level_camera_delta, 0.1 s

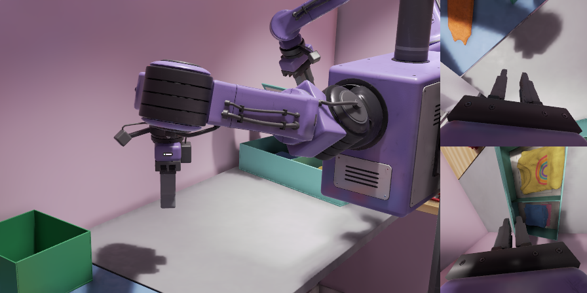R 254 348 1745, 38 86 33, -65 50 -57, 13. L -95 462 1173, 0 100 0, -9 0 100, 29. Base. Camera 625, 1 29 96, 100 -2 0

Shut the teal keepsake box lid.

R483518486506500493500 L500500500 B500500500
